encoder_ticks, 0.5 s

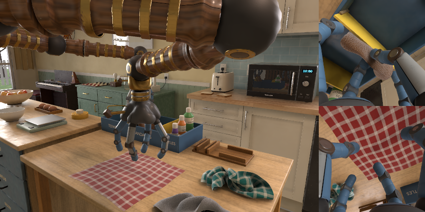R joints 64 86 -110 134 73 -79 57, 477 -252 108, 0 0 -100, 96 28 0, 44, tips 0 -47 179, 85 0 179, 0 17 179, -69 0 179. L joints 18 84 -93 62 86 -84 -45, 843 84 149, 0 0 -100, -1 100 0, 6, tips 0 8 178, 83 0 179, 0 -17 180, -82 0 179. Torso joints 412. Base. Camera -69 -758 437, 77 60 -23, 62 -79 0
2774,3026,801,3572,2876,1152,2692,44,0,-47,179,85,0,179,0,17,179,-69,0,179,2258,3002,988,2757,3024,1090,1537,6,0,8,178,83,0,179,0,-17,180,-82,0,179,412,0,0,2048

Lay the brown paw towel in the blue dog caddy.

2773,3026,801,3572,2876,1152,2692,45,0,-47,179,85,0,179,0,17,179,-70,0,179,2290,2980,983,2765,3005,1103,1515,0,0,0,172,83,0,179,0,-3,173,-82,0,179,412,0,0,2048
